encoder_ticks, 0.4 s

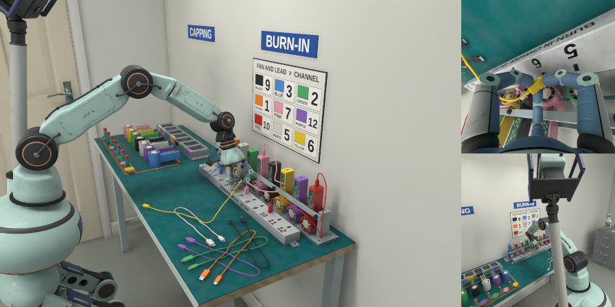R joints 8 44 72 -24 47 -21, 610 -170 52, 11 -34 -93, 88 47 -7, 17, tips 0 -17 132, 15 8 131, -13 7 132. Torso joints 208. Base. Camera -39 -1264 683, 45 81 -37, 87 -49 -1
2138,2547,2871,1772,2585,1807,17,0,-17,132,15,8,131,-13,7,132,208,0,0,2048

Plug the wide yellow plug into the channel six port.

2149,2572,2838,1798,2597,1765,2,0,-12,130,14,7,130,-11,3,129,208,0,0,2048
